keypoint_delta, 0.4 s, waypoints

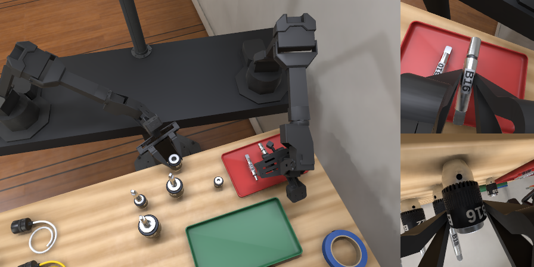R -112 805 354, 59 33 -74, 78 -1 62, 42. L 182 801 357, -19 86 47, 93 0 37, 16. Camera 865, -3 87 49, 100 4 0

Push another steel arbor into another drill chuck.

R500499500504500503497500497 L476488496490509482496502492
